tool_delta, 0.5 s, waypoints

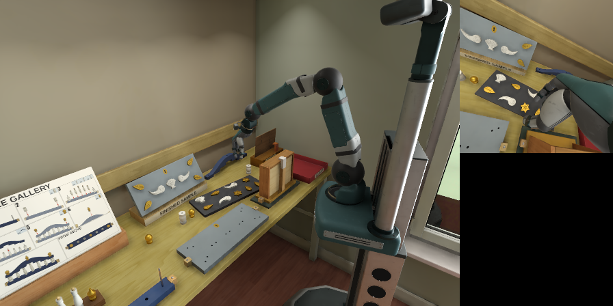R 20 560 1178, -2 95 -33, -47 28 84, 23, tips 15 21 124, 15 73 125, 6 44 74. Base. Camera 833, -2 42 91, 100 4 0

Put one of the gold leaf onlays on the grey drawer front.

R531622631477516497500t500500500i500500500m500500500
